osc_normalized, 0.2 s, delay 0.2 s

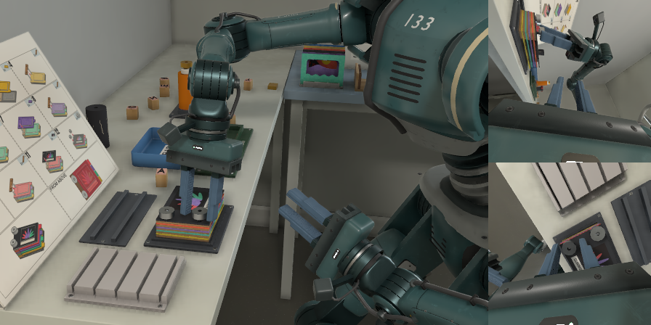R 435 23 63, 12 17 -98, 83 -55 0, 37. L 295 74 91, 59 -73 34, -30 19 93, 24. Base. Camera 499 829 517, -15 -90 -42, -99 16 2

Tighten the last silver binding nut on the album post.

[-0.001, -0.003, 0.002, -0.084, 0.055, 0.002, 0.32, 0.000, 0.000, 0.000, 0.000, 0.000, 0.000, 0.57, 0.000, 0.000, 0.000]
